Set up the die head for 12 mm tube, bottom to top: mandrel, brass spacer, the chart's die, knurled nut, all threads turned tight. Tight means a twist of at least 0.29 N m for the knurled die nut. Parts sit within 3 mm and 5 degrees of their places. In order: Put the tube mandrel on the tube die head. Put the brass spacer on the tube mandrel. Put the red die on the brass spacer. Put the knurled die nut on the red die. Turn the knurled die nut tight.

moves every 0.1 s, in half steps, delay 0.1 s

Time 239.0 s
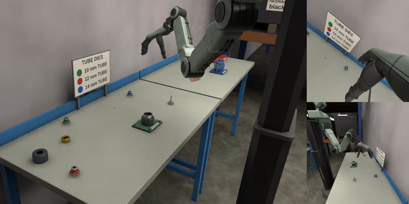C525 R507598633500600500411500547115t519487648i527625649m505626650r484626645e553591556

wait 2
Ri501500500m501500500r500488501
Ri502500500m502500500r500451492
Ri503500500m502500500r502430465
Rm502500500r503442438
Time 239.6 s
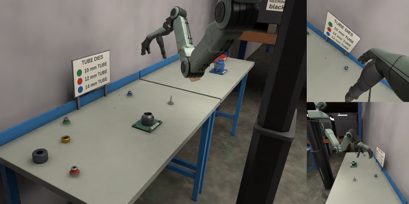C525 R507598633500600500411500547115t519487648i529625649m507626650r483590643e553591556

Rr503474446
Rr501495471
hold
Ri500499500
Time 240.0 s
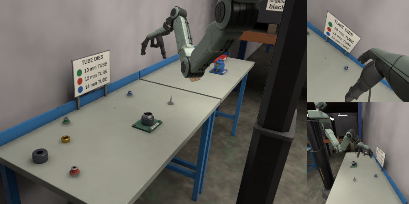C525 R507598633500600500412500547115t519487647i530625649m508626650r486548581e553591556

R506508499500502500500t500504501i500494501m500496500r500500499
R515520496500504500500t500507501i500491501m500493500
R530540493500510500500t500510501i500489500m500490500
R546562490500514500500t500510500i500490500m500490500
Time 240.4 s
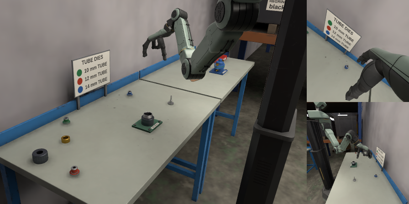C525 R509601633500600500413500549107t520493649i530617650m508620650r487548580e554593555

R557578487500518500500t500510500i500490500m500489500
R561584488500520500500t500510500i500490500m500489500
R563586489500520500500t500510500i500489500m500489500
R563584489500520498500t500511500i500489500m500489500
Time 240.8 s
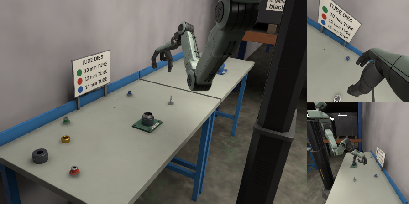C525 R522618631499600500420499561080t520506649i530603650m508606650r487548580e561603545

R561586486500520498500t500511500i500489500m500489500
R557590487500518500500t500510500i500489500m500489500
R550586490500514500500t500510500i500495500m500490500
R538578492500512498500t500508500i500496500m500495500
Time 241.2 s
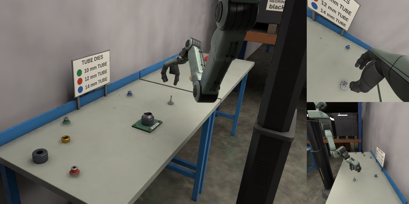C525 R535637628499600500430500571053t520519649i530589650m508592650r487548580e567612532

R523560494500508498500t500503500m500496500
R511540498t500503500
R502522498t500506499i500496499m500495499r500500499
R500508500t500501500i501500500m501500500r500501500
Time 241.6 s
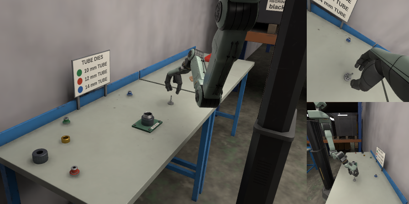C525 R540649627500600500433500574043t520525649i530587650m508587650r487548580e569615526

Rm500501500r500500501
Rt500498500i500502500r500500501
hold
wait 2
R495514503t500502500i500499500m500498500
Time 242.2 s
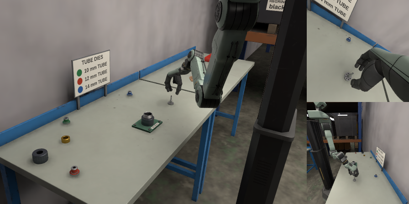C525 R540649627500600500433500574042t520525648i531587650m508587650r487548580e569615526

R491532505t500505500i500495500m500495500
R491554505i500492500
R493566503t500504500i500496500m500495500
R496556501t500503500i500496500m500495500
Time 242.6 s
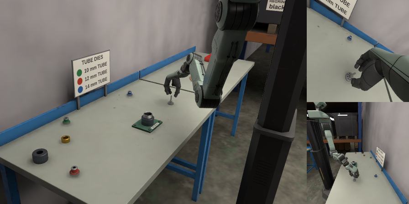C525 R538656628500600500433501574034t520529648i531582650m508583650r487548580e568615525

R498534500t500503500i500497500
R500516498t500503500
Rt500503500m500498500r500500499
Rt501512497i499495499m500494498r500500497
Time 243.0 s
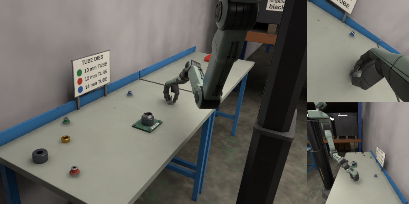C525 R538665628500600500433500574026t520533648i530578650m508578650r487548580e568616524

Rt499501500i500500501m501500500r500500499
Rt499498501i500501501m500502501r500500501
hold
hold
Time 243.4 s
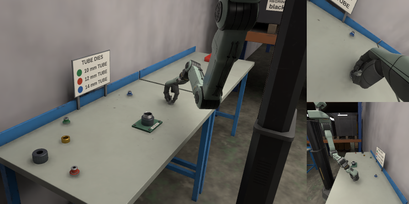C525 R538665628500600500433500574021t520537648i530577650m508576650r487548579e568616524

hold
R500502500t500503500i500497500m500498500
Rt500506500i500493500m500494500
Rt500506500
Rt500505500i500493500m500494500
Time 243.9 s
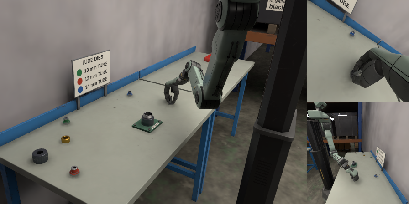C525 R538665628500600500433500574015t519539649i530573651m508574650r487549580e568616524

Rt500505500i500493500m500494500
Rt500505500i500493500m500494500
Rt500501500i500497499m500494500
Rt500503499i500496499m500498499
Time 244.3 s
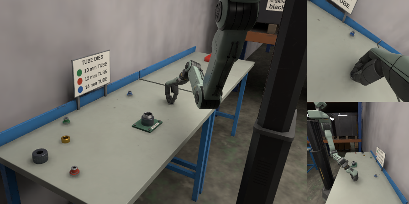C525 R538665628500600500433500574005t519542649i531566651m508567651r487549580e568616524

R500500500t501508497i499495498m500498498r500500498
Rt501509497r500500496
Rm500497498
Rr500500496
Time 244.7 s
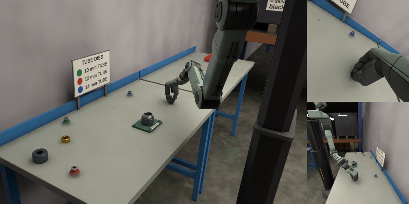C525 R538665628500600500433500574003t519543649i531565651m508567650r487549577e568616524

Rr500500497
Rr500500497
R500496500r500501497
R500484500r500501497
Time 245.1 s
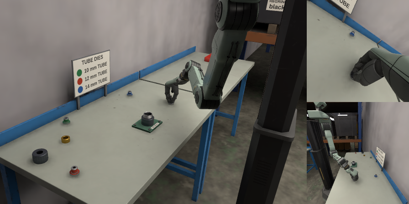C525 R538665628500600500433500574003t519543649i531565651m508567650r487549573e568616524

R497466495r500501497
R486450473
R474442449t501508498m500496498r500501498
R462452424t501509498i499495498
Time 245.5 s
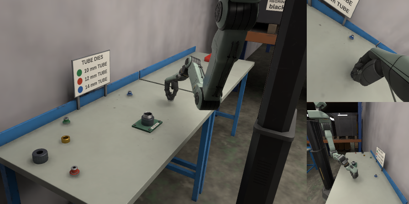C525 R536657625500600500433500574003t519543649i531565651m508567650r487550570e568616522

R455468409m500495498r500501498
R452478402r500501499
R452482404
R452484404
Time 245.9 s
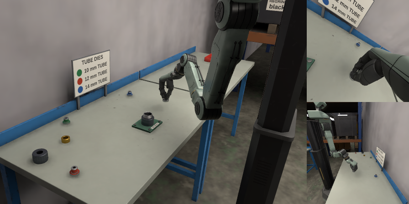C525 R526650605500600501433500574000t520547648i531562649m508565649r487551568e567621508

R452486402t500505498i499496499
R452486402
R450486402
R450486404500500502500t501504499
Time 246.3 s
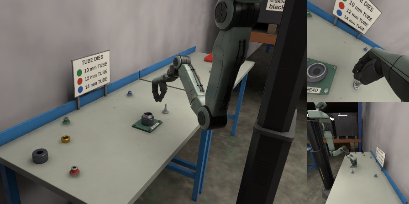C525 R516646584500600501433500574000t519550647i530561649m508563648r487551568e568624493

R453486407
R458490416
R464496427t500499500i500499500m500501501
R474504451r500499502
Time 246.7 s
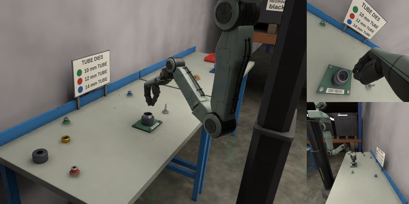C525 R506644564500600501433499575000t519549647i530561649m508563648r487551568e573624481

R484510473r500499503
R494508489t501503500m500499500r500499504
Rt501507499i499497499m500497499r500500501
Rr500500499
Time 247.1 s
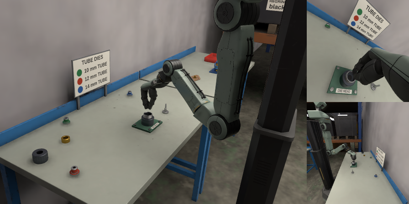C525 R503645558500600501433499575000t519548648i530561650m508563649r487550571e576624478

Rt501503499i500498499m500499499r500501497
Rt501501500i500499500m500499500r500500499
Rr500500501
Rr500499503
